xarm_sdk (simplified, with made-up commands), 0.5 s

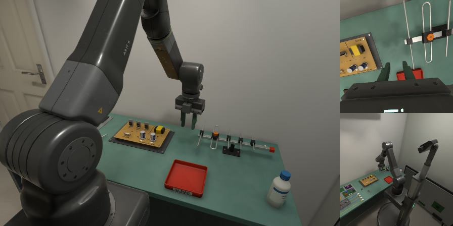R 552 -139 127, 0 0 -100, -13 -99 0, 35. Base. Camera -127 -263 549, 84 26 -47, 31 -95 3
arm.set_servo_cartesian([551.7, -138.9, 126.5, 179.9, -0.1, -7.5])
arm.set_gripper_position(268)
base.move(0.0, 0.0, 0.0)

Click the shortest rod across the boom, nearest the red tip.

arm.set_servo_cartesian([529.0, -18.3, 126.9, 179.9, 0.1, -11.0])
